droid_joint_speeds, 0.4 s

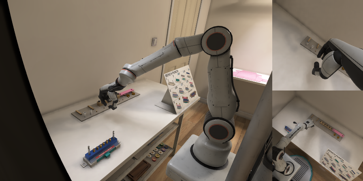R joints -14 9 116 -34 22 32, 646 127 897, 4 -2 -100, 100 1 4, 11, tips 25 43 155, 25 88 157, 9 62 105, -14 57 94, -30 56 85. Torso joints 423. Base. Camera -19 693 1406, 57 -71 -41, -76 -65 7

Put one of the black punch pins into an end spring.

[0.15, 0.29, -0.36, 0.42, 0.03, -0.53, 0.94, -0.001, 0.002, -0.001, 0.002, -0.006, -0.003, 0.000, 0.000, -0.003, -0.001, 0.003, -0.002, 0.000, 0.000, -0.002, 0.000, 0.000, 0.000, 0.000]
